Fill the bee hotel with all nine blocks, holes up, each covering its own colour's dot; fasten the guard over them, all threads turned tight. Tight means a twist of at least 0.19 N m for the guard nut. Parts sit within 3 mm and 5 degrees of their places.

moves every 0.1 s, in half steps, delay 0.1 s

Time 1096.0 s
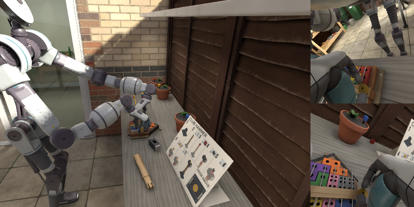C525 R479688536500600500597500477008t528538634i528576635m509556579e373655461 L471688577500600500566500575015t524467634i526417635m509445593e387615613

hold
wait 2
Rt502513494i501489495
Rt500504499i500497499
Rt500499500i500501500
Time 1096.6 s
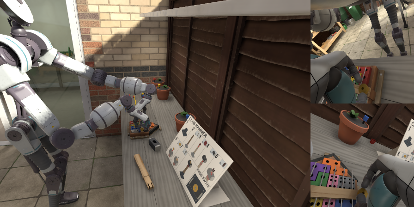C525 R479688536500600500597500477009t528537634i527577636m509556579e373655461 L471688577500600500566500575015t524467634i526417635m509445593e387615613

hold
Rt500498500i500502500
Ri500502500
Rt499497500i499504500m500499504
Rt498496500i499506500m500499508
Rt497497499m500498509
Rt497499499m500500508
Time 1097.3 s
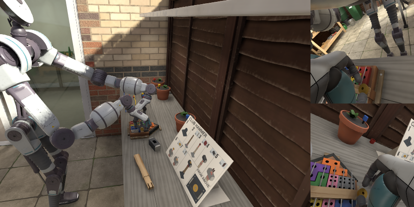C525 R479688536500600500597500477015t526533634i526583636m509554587e373655461 L471688577500600500566500575015t524467634i526417635m509445593e387615613

Ri499500500m500500506
hold
hold
R500502502500462500500t500501500 L502502502500466500500
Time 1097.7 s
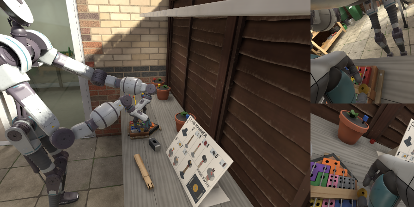C525 R479688536500600500597500477015t524533633i526583636m509554592e373655461 L471688577500600500566500575015t524467634i526417635m509445593e387615613

R499504504500424500500 L501504504500428500500t500499500
R501502496500406498500e524464391 L498506508500406500500
R501498496502404498500 L499500504498404498500
R502496492504404501500 L501498504498404498500
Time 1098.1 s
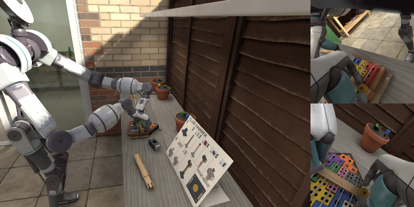C525 R479688536501600498594500534014t524534633i526583636m509554592e378649443 L472689578499600501516499599015t524466634i526417635m509445593e373625623

R503500495504404503500 L499502504496404497500
R505500497504408501500 L501502504498406498500
R504498499504414501500 L499500504499412496500
R502498498504440501500 L500498502497440495500
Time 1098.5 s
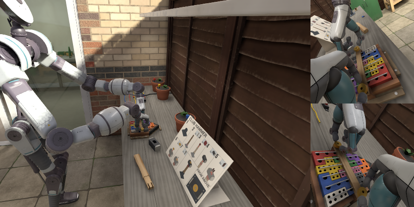C525 R479689535501600499555501584014t524534633i526583636m509554592e388637432 L472689578499600501453498588015t524466634i526417635m509445593e356636631

L498500502496472497500
R500502500502494502500
hold
R500500500
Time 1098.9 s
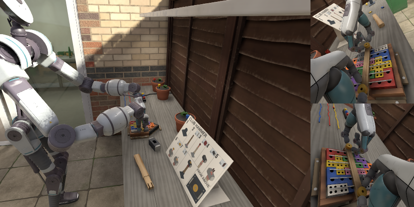C525 R479688536500600500544500590014t524534633i526583636m509554592e391634432 L472689578500600500442500582015t524466634i526417635m509445593e352638632

L500500500
hold
R498500500
hold
hold
